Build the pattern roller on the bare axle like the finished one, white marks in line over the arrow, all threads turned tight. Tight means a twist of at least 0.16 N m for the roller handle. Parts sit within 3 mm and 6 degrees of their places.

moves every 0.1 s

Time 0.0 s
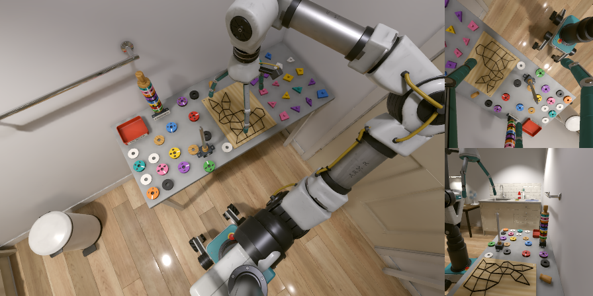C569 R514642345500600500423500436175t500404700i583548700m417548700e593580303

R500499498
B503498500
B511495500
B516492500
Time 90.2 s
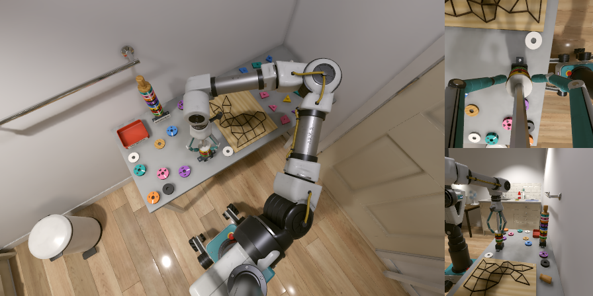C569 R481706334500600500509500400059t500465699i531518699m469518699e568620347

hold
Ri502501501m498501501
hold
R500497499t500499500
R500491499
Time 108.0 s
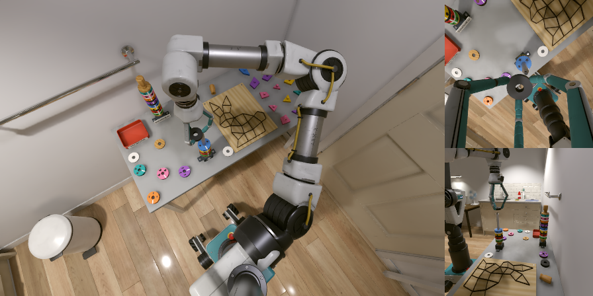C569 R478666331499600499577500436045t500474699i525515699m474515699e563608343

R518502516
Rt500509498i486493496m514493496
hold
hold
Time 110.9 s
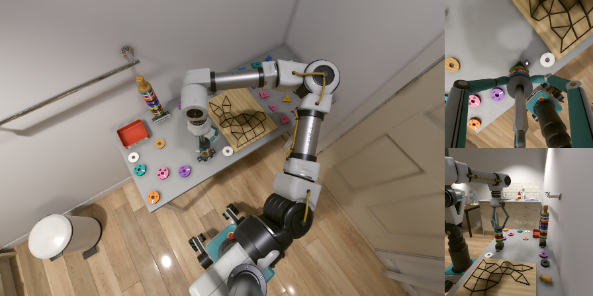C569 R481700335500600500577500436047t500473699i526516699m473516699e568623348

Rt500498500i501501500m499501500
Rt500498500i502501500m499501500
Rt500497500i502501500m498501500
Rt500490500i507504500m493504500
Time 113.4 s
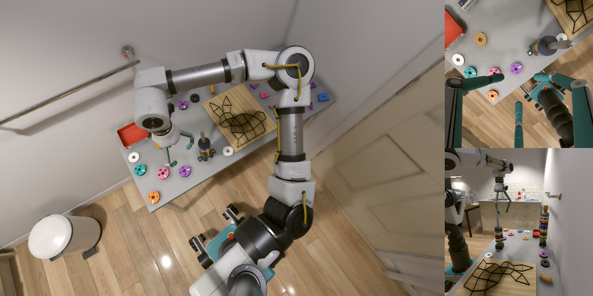C569 R458681316501600501580500441066t500461699i534520699m465520699e543606344

R484573485499498501500
R490576490500498501500e480529512
R496576495500498501500
R501576498
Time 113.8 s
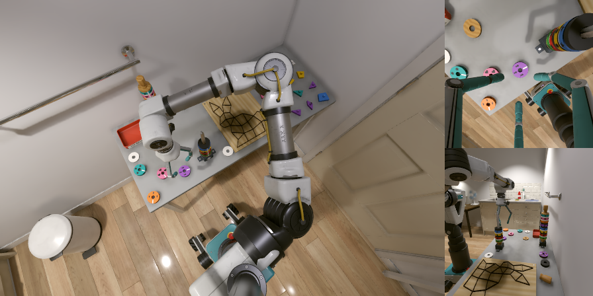C569 R455707314501600500582500442066t500461699i534520699m465520699e535615348

R504567501
R504553502
R503533501
R502516500
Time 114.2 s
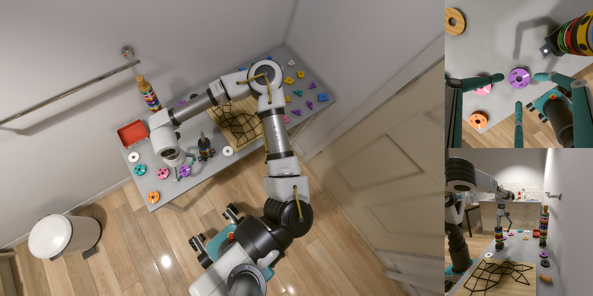C569 R456724314500600500582500442066t500461699i534520699m465520699e532624351

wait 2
R500499499
hold
R500501499
R500510498e498504501
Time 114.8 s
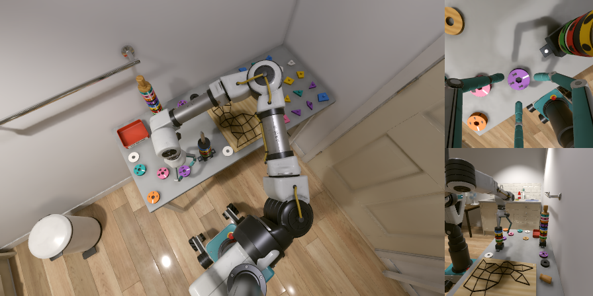C569 R456725314500600500582500442066t500461699i534520699m465520699e532625351

R500520498e494508501
R499526498
R499525498
R500519498
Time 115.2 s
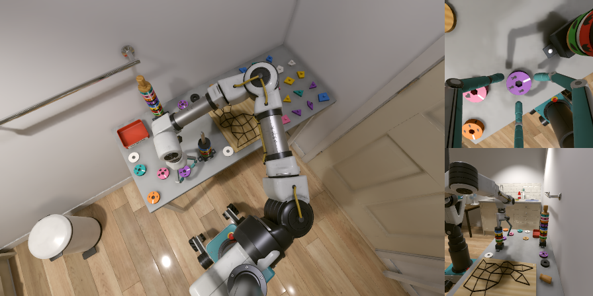C569 R456732314500600500582500443066t500461699i534520699m465520699e530628351

R500513498
R500507499
hold
hold
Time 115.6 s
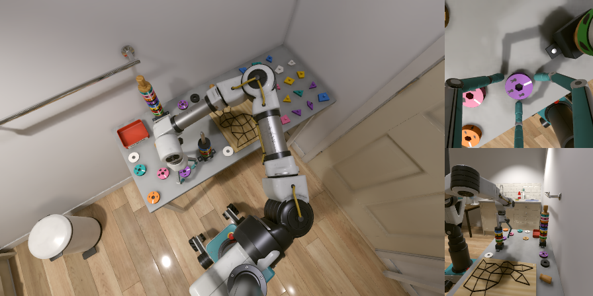C569 R456736314500600500582500442066t500461699i534520699m465520699e529630352

hold
hold
Rt500504500i496497500m504498500
hold
Rm504498500
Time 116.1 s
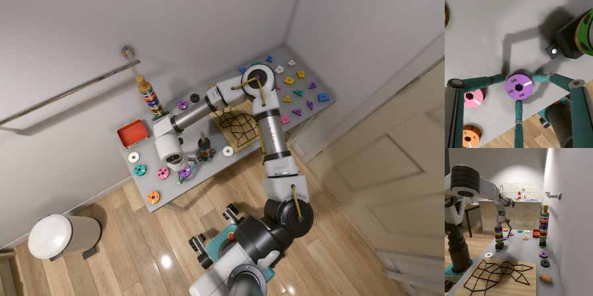C569 R456736314500600500582500442059t500464699i531518699m469518699e529630352

Rt500504500i496498500m504498500
Ri496498500m504498500
Rt500504500
Rt500504500i494497499m506496499
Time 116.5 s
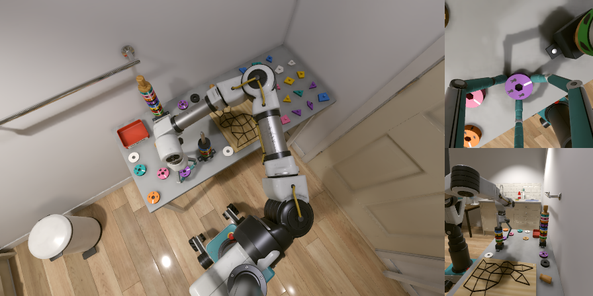C569 R456736314500600500582500442052t500468699i528516699m472516699e529630352

Rt500511498i485491496m515491496
Rt500517496i476486493m524486493
Ri478487493m522488493
R500493498t500514497i482489495m519490495
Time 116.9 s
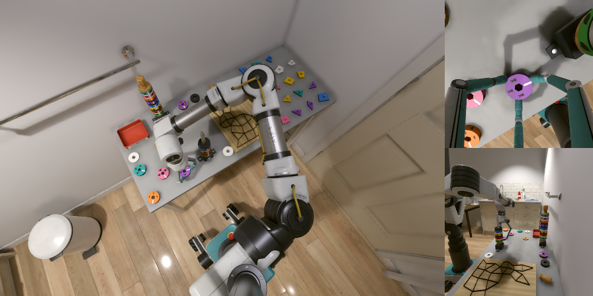C569 R456736314500600500582500442048t500470699i526515699m473515699e529630352

R500483498t500511498i485491496m516492496
R500465499500504500500t500509498i487492497m514493497
R500446499500512500500t500508498i488493497m512493497e515473495
R500429499500522500500i488494497m511494497
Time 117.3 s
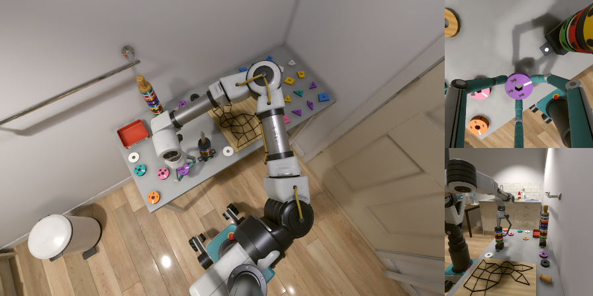C569 R457724313500600500577500437049t500469699i527515699m473515699e532625350

R501421498500531500500t500507498i489494497
R502417499500537500500
R504417501500541500500t500508499i488493497m512493497e523460485
R508418506500543499500t500511498i485491496m515492496
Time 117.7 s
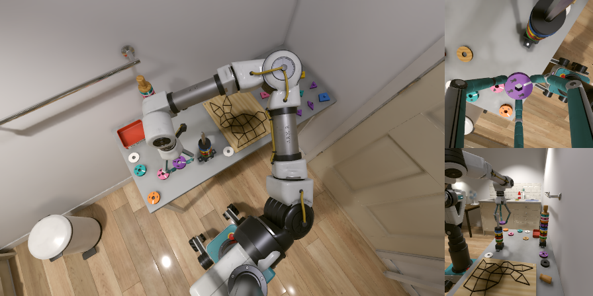C569 R457697314499600500544500410049t500469699i527515699m473515699e539611346

R513419509500544499500t500512497i484491495m517491495
R522424515500545499500m516492496
R530429523500544500500t500510498i486492496m514492496
R540443532500541500500t500509498e552487488
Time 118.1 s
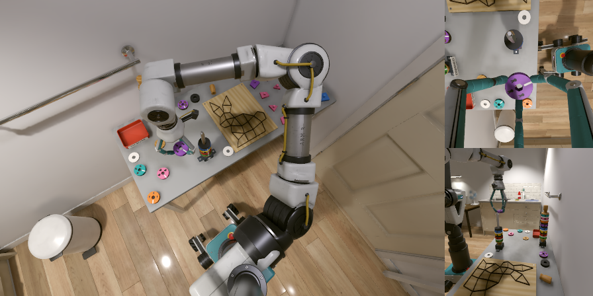C569 R465672321500600500494500400049t500470698i526515699m473516699e550601341

R549461539500537500500m515492496
R549481538500530499500
R540496530500522499500t500510498i485491496
R525504519500513499500
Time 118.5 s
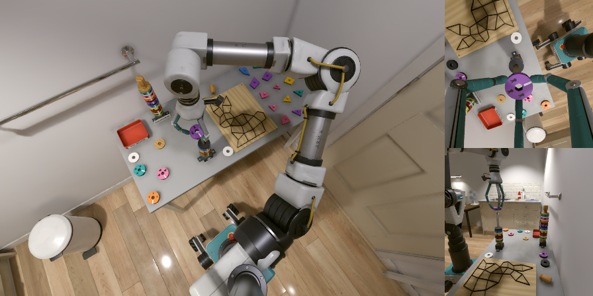C569 R479666332499600500461499408049t500470698i526515699m473516699e566602339

R512504508
hold
hold
hold
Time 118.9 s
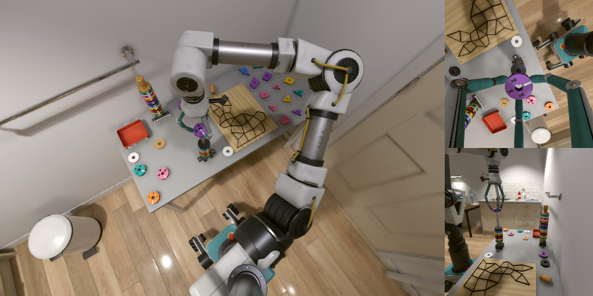C569 R481667334500600500458500409049t500470698i526515699m473516699e570603339

hold
hold
R499503499
R499508499501499500500
R499513499
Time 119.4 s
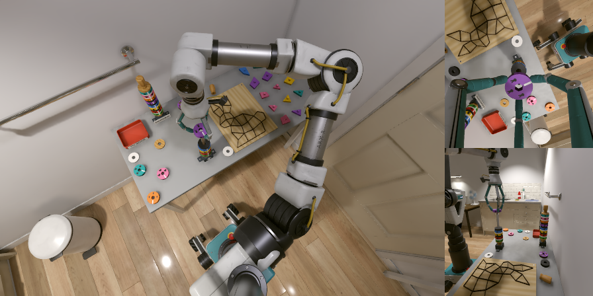C569 R481669334500600500459500409049t500470698i526515699m473516699e569604339

R500514499
R500514499
R500515499e503506503
R500518499e502506503
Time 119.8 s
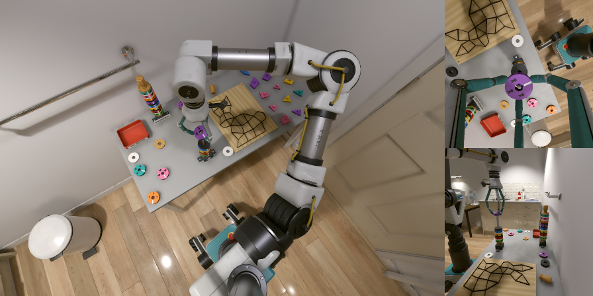C569 R481674334500600500459501409049t500470698i527515699m473516699e569606340

R500523498
R500533499
R500541499
R500541499
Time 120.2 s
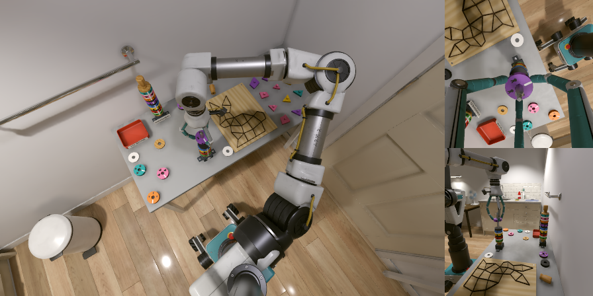C569 R481686335500600500459500409049t500470698i527515699m474516699e569609342

R500536499
R500528499t500509498i486492496m514491496
R500521499e500507503
R500512499
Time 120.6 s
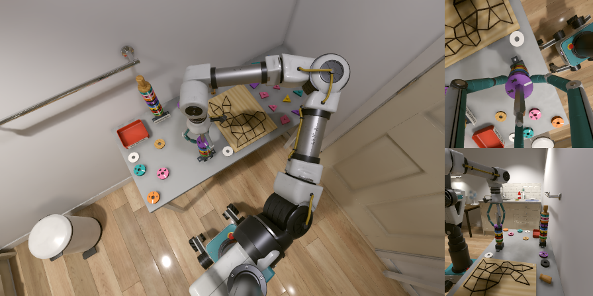C569 R481695334500600500459500409049t500470698i527516699m473516699e569613344

Ri485491495
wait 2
Rt500507499i488493497m512493497
Rt500502499i496498499m504498499
Rt500499500i501500500m499500500
Rt500499500i501501500m499501500
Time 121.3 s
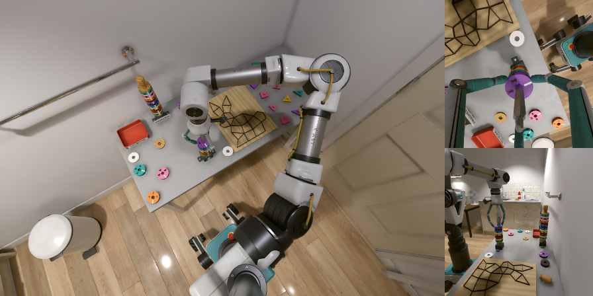C569 R481696334500600500459500409051t500469698i528516699m473516699e569613344

Rt500498500i501501500m498501500
Rt500498500i502501500m498501500
Rt500495500i504502500m496502500
Rm496502500
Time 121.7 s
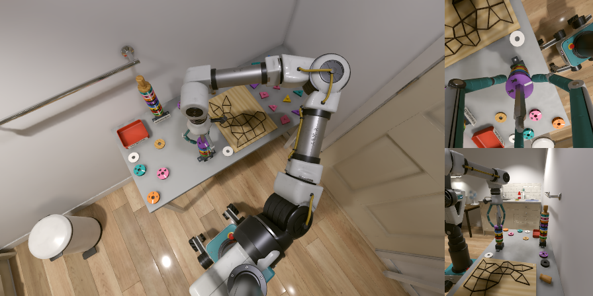C569 R481696334500600501459501409057t500466698i530518699m470518699e569613344

Rt500496501
Ri502501501
hold
R499498499
R499495499
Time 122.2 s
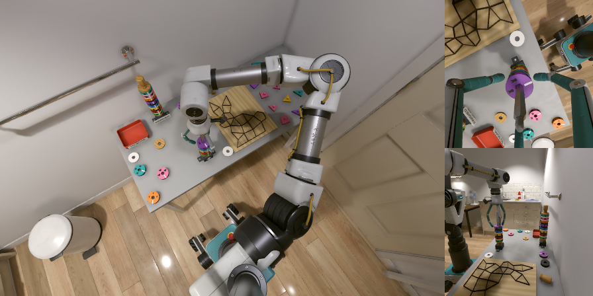C569 R481696334500600501459500409064t500462699i534520700m467519699e569613344

R500487499
R500476498
R500457498
R500440498
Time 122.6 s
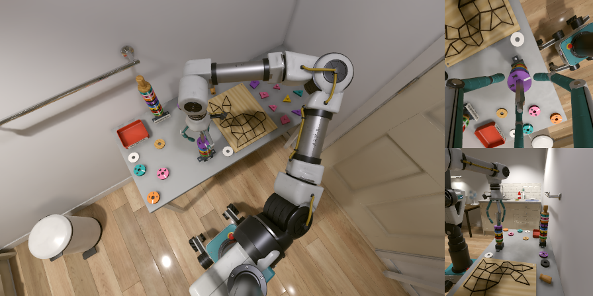C569 R481687334500600501459500409064t500462699i534520700m467519699e569611343

R499432499e502479488
R499435500e500479488
R498452504
R497469510
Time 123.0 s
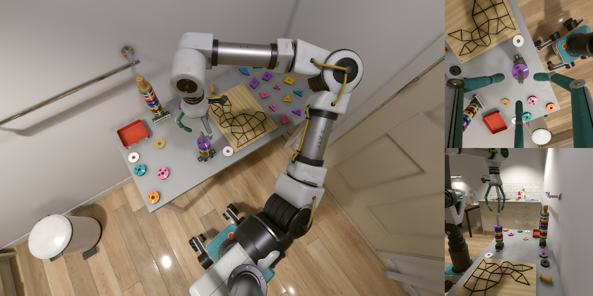C569 R481667335500600501459500409064t500462699i534520700m467519699e569604339

R494485524
R491495539
R488507554500501500500
R486517563e483512511
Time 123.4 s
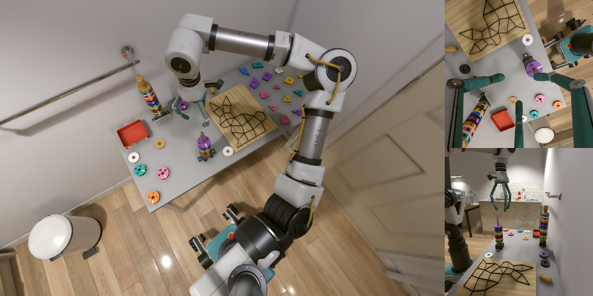C569 R478666349500600500459500409064t500462699i534520700m467519699e567604341

R485526567e479513512
R485531568
R485535566
R486538565
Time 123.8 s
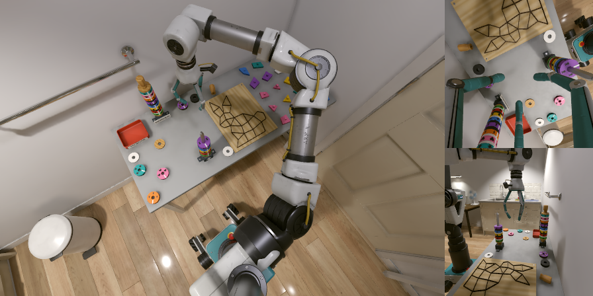C569 R473677372500600499459499409064t500462699i534520700m467519699e559609344

R486541563
R487543562
R487546559501501500500
R487548557
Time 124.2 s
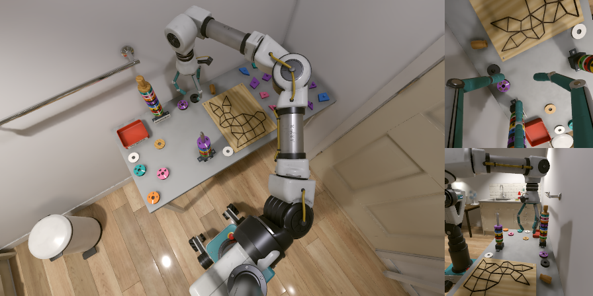C569 R468692393501600499458499409064t500462699i534520700m467519699e548617349

R487552554
R488555551
R490559544
R492560537
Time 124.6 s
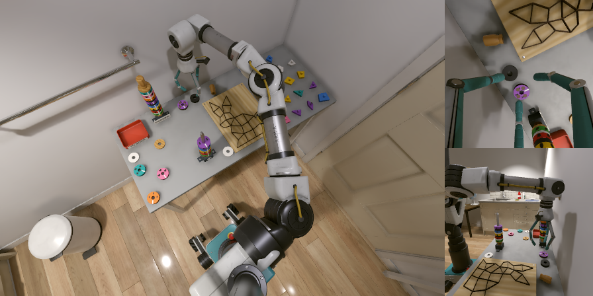C569 R465711410501600499458499409064t500462699i534520700m467519699e534630352

R495552524
R497540513
R499522504
R500509500
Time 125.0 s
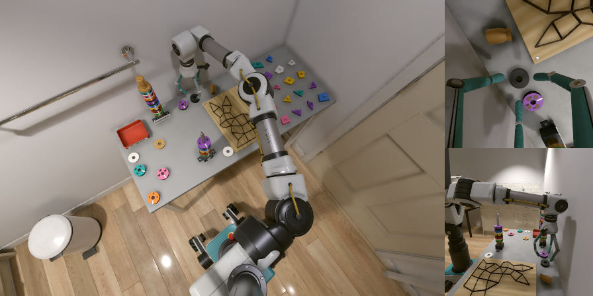C569 R464724415500600499458500409064t500462699i534520700m467519699e528640353

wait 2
R500499498
hold
R500505498
R500515497501500500500
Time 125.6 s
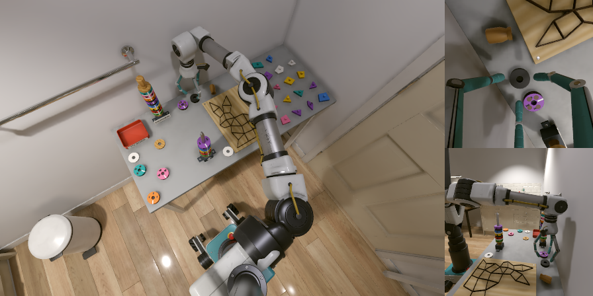C569 R464725415500600500458500409064t500462699i534520700m467519699e528641353

R501524496
R501527496e498513500
R501522498
R500517498
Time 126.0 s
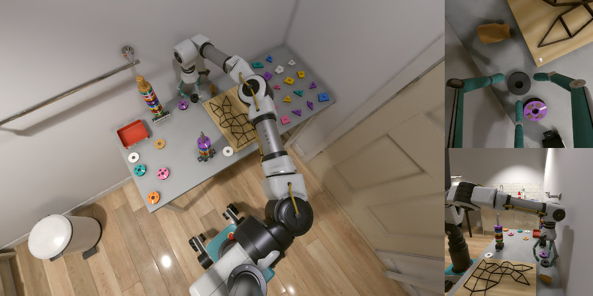C569 R464734415500600501458501409064t500462699i534520700m467519699e528644353

R500510498
hold
hold
hold
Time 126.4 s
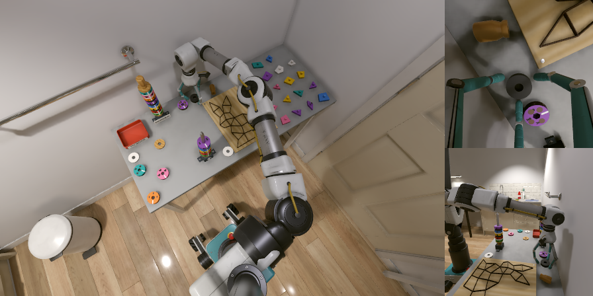C569 R464737415500600501458501409064t500462699i534520700m467519699e528645353

hold
hold
hold
R500498497
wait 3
Rt500502501i497498500m502499501
Rt500508501i493496500m507496501
Rt500502500i497498500m503498500
Rt500510497i488493497m511493497
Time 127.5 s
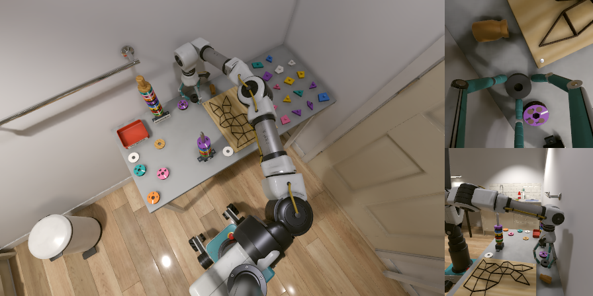C569 R464737415500600501458501409053t500467700i529517700m472517700e528645353

Rt500504500i497498500m503498500
Rt500505499i495497499m505497499
Rt500510498i487492497m513492497
Rt500518494i477487492m522487492
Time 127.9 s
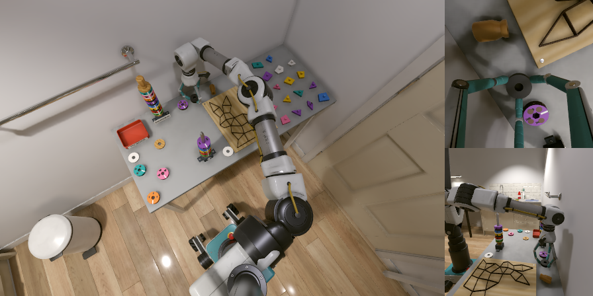C569 R464737415500600501458501409045t500471699i525515699m476514699e528645353

R500497498t500518495i477486492m523487492
R500488498
R501475497t500516496
R502454494
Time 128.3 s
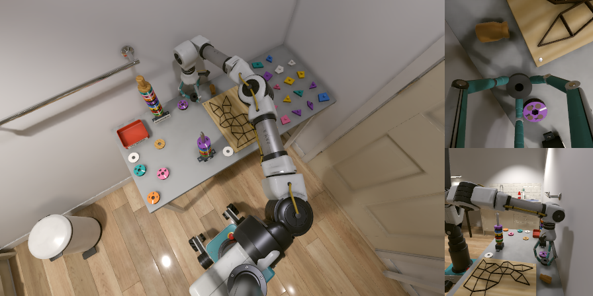C569 R464732414500600501458501409044t500472698i524515699m476514699e528643353

R503436488500499500500
R504425479500497500500
R506422470500496500500
R509425462500495500500
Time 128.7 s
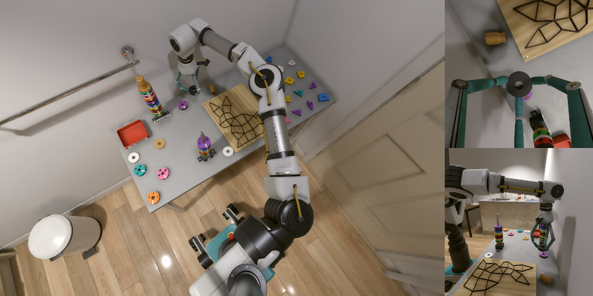C569 R465709408500600501461501408042t500471698i523518699m480512697e535631352

R510429455499494500500i480482493m516491495e531461491
R511434448499494500500i482479493m514493496e532462489
R512439442499493500500m513492496e533468489
R513445436499493499500t500516496i484479493m512493496e533472488
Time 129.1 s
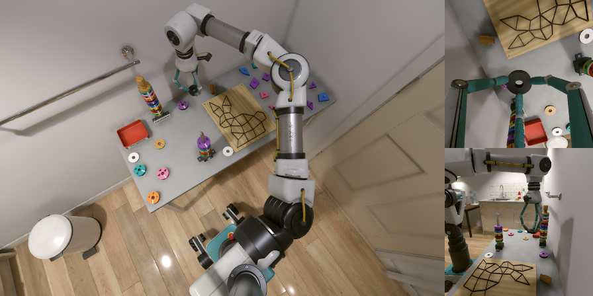C569 R469687391499600501467501405040t500471698i524518699m483510697e547617349

R515450433499493499500
R515456429499494499500t500515497i485480494m509494497
R516461426499494500500i485481494m508495497
R516468423499494500500i486481494
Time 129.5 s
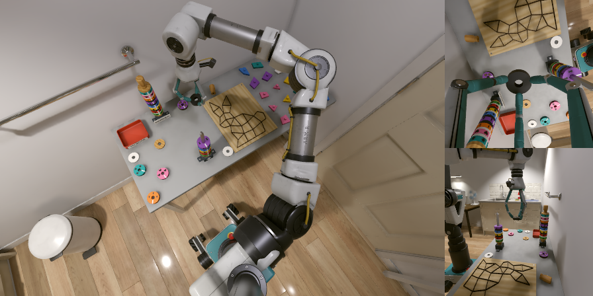C569 R473673368499600501475501403040t500470699i525516699m484510697e559609345

R517474422499494500500t500515497m507496498e526487488
R517482420499495499500i486482494m506496498
R516489423499495499500i487482494m505497498
R513496435t500514496
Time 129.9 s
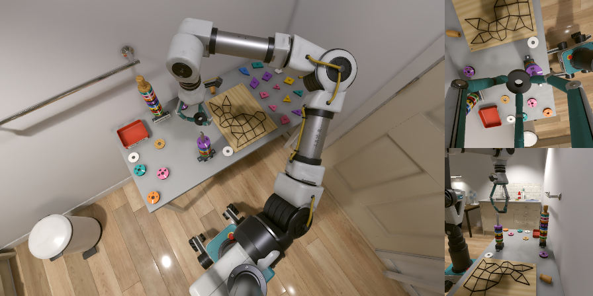C569 R479667343500600502481501402040t500469699i526516699m485510697e567605341

R510500452499497500500t500514497m504497499
R506501472t500515497i485481494
Rt500518496i482480493m506495498
hold
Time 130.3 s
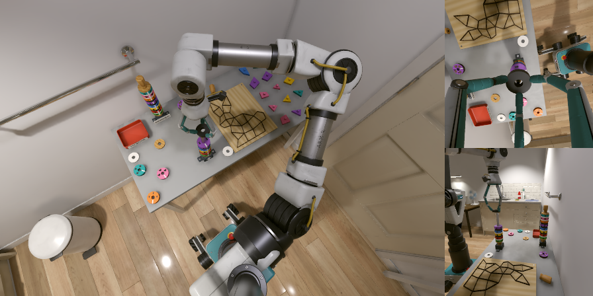C569 R481668334499600501483501402040t500469699i526515699m485510697e570604340

Rt500516496i484481494m505496498
Ri485481494m504496498
hold
R499498499498500503500t500515497i486481494m503497499
R498497500496500509500i484480493
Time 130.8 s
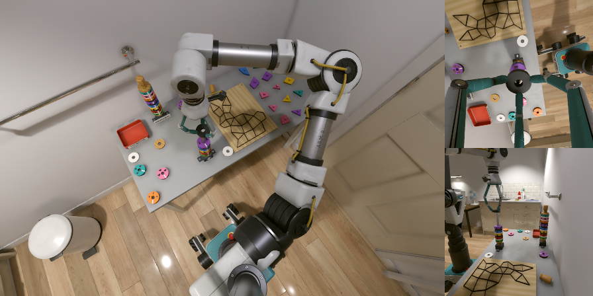C569 R481668333499600500483500402040t500469699i526515699m485510697e570605340

R498498500495500511500t501516496i483480493
R499501500496500509500
R499504499i485481494
R498508498
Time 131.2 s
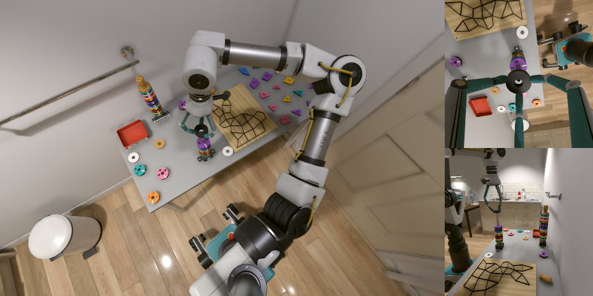C569 R480668333489599495483493402040t500469699i526515699m485510697e575610341

R499510498
R500512498
R500512498e504503500
R500512498m502498499e504505501
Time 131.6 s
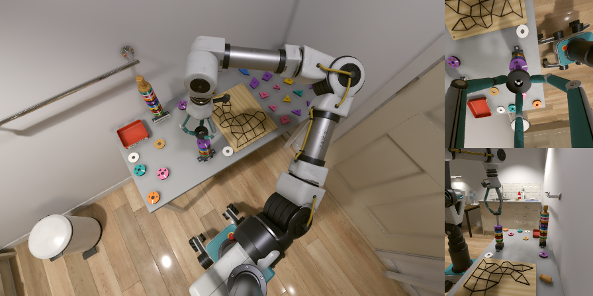C569 R480672333489599495483493402040t500469699i526515699m485509697e576611341

R500512498e503505501
R500512499
R500510499
R500506499t501516496i484480493
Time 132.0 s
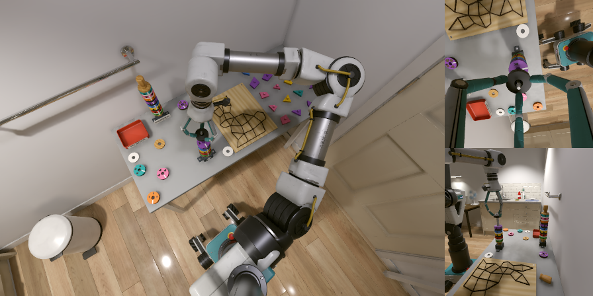C569 R480676333489599495483493402040t500469699i526515699m484509697e576612341

hold
hold
hold
R500511498
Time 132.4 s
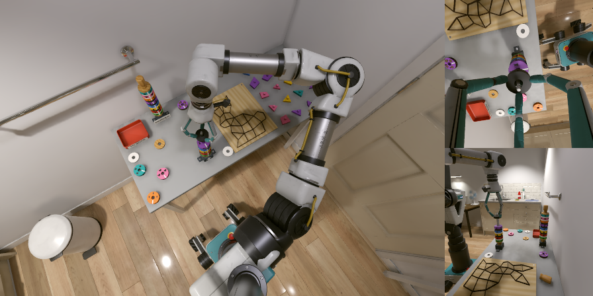C569 R480677333488599495483493402040t500469699i526515699m484509697e576612342

R500524498
R500533498
R500532499
R500525498
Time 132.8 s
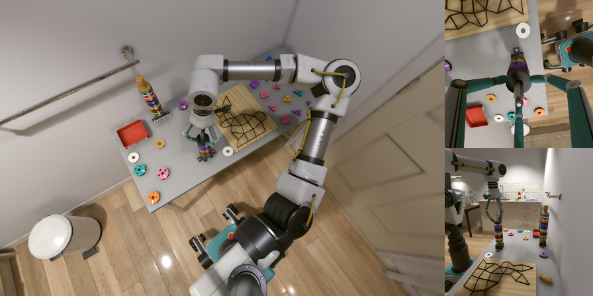C569 R480687333489599495483493402040t500469699i526515699m484509697e577616343

R500519498
R500511498
hold
hold
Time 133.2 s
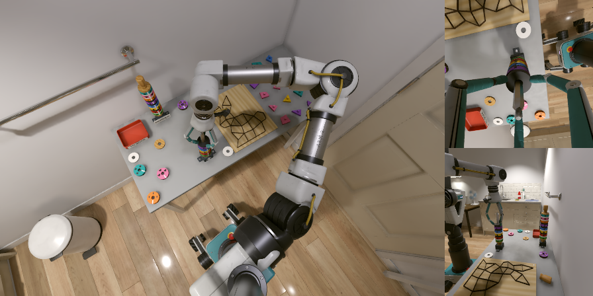C569 R480691333488599495483493402040t500469699i526515699m484509697e577618344

hold
Rt501517496i482480493
hold
Rt501508498i491489497m501499499
Rt500499500i500499500m501500500
Ri501500500m499501500
Rt500499500i502501500m498501500
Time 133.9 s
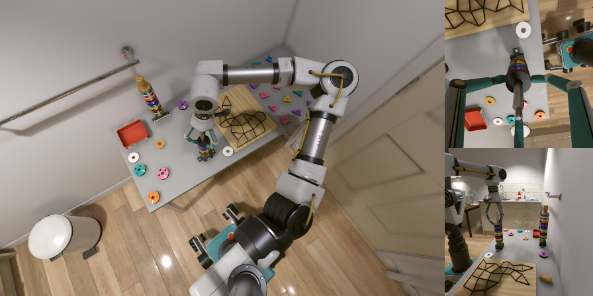C569 R480691333488599495483493402043t500467699i527516699m484510697e577618344

Rt500499500i502501500m497502500
Rt500498500i502501500m497502500
Rt500492500i507503500m487507502
Ri506503500m486508502
